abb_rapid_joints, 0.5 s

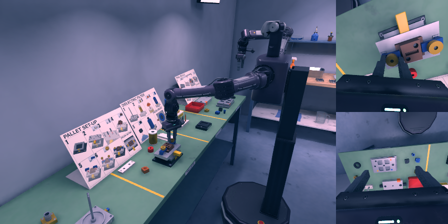R joints 15 130 3 122 -84 44 120, 333 -387 379, 0 0 -100, 0 100 0, 110. L joints 89 70 -103 71 -77 4 67, 474 527 104, 1 0 -100, 41 91 0, 29. Torso joints 837. Base. Camera -106 1502 766, 49 -78 -39, -85 -52 -2
T_ROB_R: MoveAbsJ [14.9,130.2,3.2,121.6,-84.1,43.5,119.7], vmax, fine, tool0;
T_ROB_R: g_MoveTo 110.0;
T_ROB_L: MoveAbsJ [89.4,70.3,-102.9,70.6,-76.7,4.2,66.8], vmax, fine, tool0;
T_ROB_L: g_MoveTo 28.9;
Set_torso [836.6];
Set_base [0.0,0.0,0.0];

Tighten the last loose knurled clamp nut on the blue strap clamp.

T_ROB_R: MoveAbsJ [14.9,130.3,3.2,121.6,-84.0,43.5,119.7], vmax, fine, tool0;
T_ROB_L: MoveAbsJ [93.6,69.6,-109.3,70.7,-75.2,6.3,6.9], vmax, fine, tool0;
T_ROB_L: g_MoveTo 11.5;
Set_base [0.0,0.1,0.0];
